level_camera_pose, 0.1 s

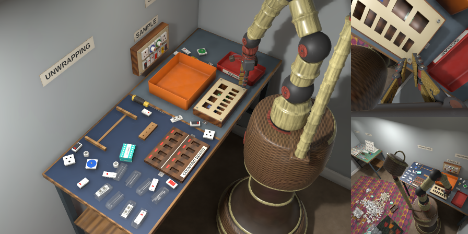R 352 1381 1458, 0 100 0, -7 0 100, 15. Base. Camera 1474, 0 75 66, 100 0 0
R588845615500600500493500600015 B500500500

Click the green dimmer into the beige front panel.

R588845614
